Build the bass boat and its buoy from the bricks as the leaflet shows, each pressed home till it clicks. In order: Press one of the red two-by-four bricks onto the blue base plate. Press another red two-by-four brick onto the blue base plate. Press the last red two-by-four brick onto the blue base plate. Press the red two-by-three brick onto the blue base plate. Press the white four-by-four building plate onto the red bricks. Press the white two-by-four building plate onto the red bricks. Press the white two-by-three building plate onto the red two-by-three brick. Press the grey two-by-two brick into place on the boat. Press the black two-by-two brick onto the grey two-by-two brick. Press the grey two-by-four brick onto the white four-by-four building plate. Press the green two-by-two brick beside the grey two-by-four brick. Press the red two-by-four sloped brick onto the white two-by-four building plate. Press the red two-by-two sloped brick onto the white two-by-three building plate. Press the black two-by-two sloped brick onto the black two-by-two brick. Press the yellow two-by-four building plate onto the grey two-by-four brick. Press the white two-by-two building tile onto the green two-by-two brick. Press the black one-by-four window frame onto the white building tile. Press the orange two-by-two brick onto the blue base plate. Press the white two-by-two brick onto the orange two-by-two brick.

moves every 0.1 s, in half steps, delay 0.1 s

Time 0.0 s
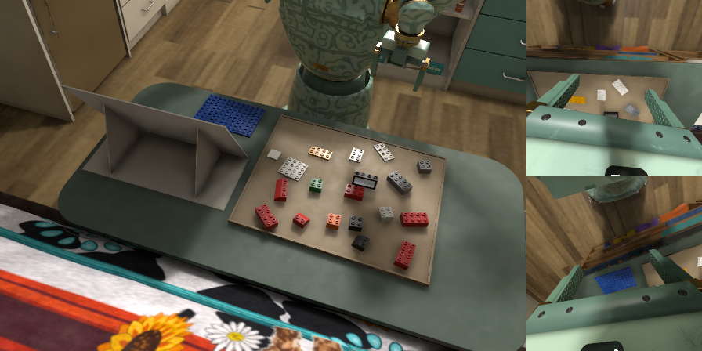C550 R524673560500600500587500450110e457639573 L595689496500600499586500449110e661618526

hold
R487502496500504500500
R466506489500508500500
R440512481500510500500 L500498503
R419518475500512500500
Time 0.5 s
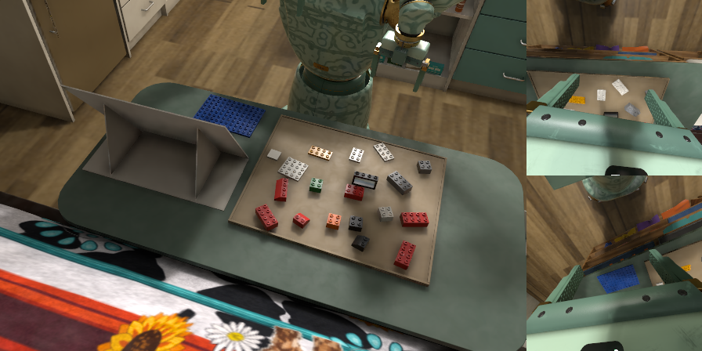C550 R517674557500600500584500446110e451641578 L595689496500600499586500449110e661618526

R405520472499512501500
R399522475499512501500
R398524482499512501500
R398526491499512501500
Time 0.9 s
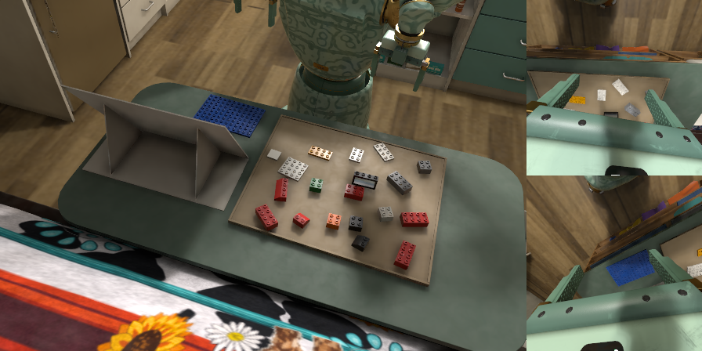C550 R496679552501600500579500438110e441646594 L596689496500600499586500449110e661619526

R398526502499512501500
R396528513499512501500
R399530524499512501500
R403530537500512503500
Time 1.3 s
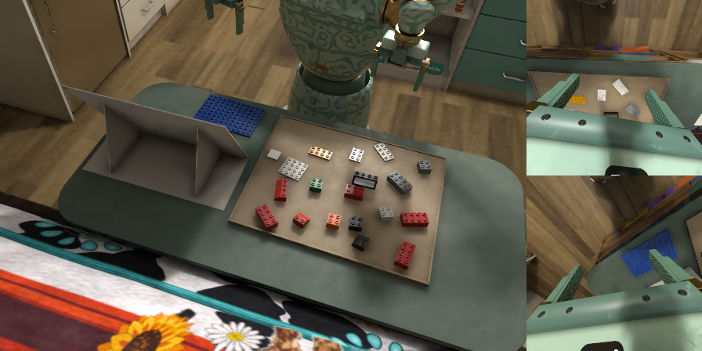C550 R474686555501600500573499432110e435652611 L595689496500600499586500449110e661619526

R412530548500512503500
R422530555500512503500
R437524553501512501500
R456516543500510500500
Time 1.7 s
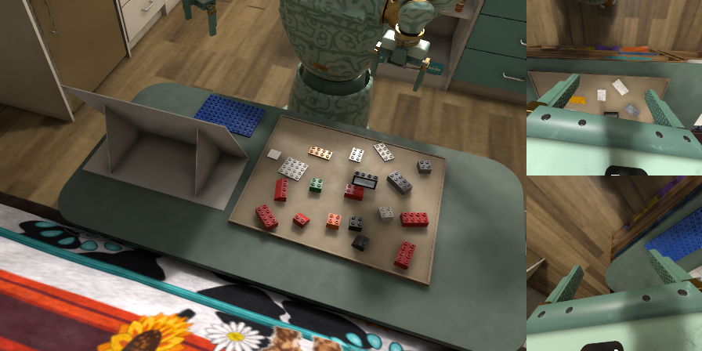C550 R457692565501600500567500425110e433658630 L595689496500600499586500449110e661619526

R475510526499508501500
hold
R499500501
R500498500501500501500
